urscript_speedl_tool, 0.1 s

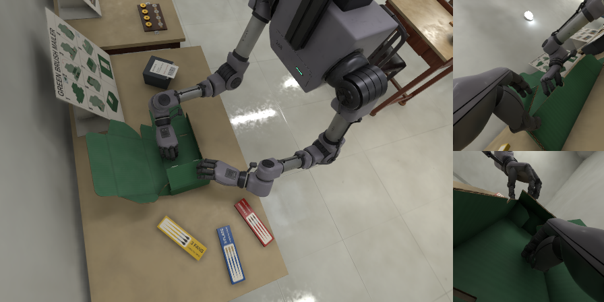R -72 924 367, 13 90 -42, 30 -44 -85, 0, tips 11 47 120, 20 48 125, 5 57 127, -11 51 122, -29 52 109. L 60 840 280, -68 72 14, 68 69 -24, 52, tips 16 -13 124, 23 -79 125, 5 -81 125, -13 -76 122, -34 -76 109. Base. Camera 1718, 15 91 40, 99 -17 0

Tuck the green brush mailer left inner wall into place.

speedl(in_tool([-0.017, 0.035, -0.062, -0.07, -0.02, 0.00]), a=5) # right
rq_move(254) # right
set_thumb([0.004, 0.018, -0.009]) # right
set_index([0.000, -0.009, 0.001]) # right
set_middle([0.000, 0.000, 0.000]) # right
set_ring([0.000, 0.000, 0.000]) # right
set_little([0.000, 0.000, 0.000]) # right
speedl(in_tool([0.000, 0.000, 0.000, 0.00, 0.00, 0.00]), a=5) # left
rq_move(114) # left
set_thumb([0.000, 0.000, 0.000]) # left
set_index([0.000, 0.000, 0.000]) # left
set_middle([0.000, 0.010, 0.000]) # left
set_ring([-0.001, 0.014, 0.000]) # left
set_little([0.004, 0.014, 0.000]) # left
set_base([0.000, 0.000, 0.00])
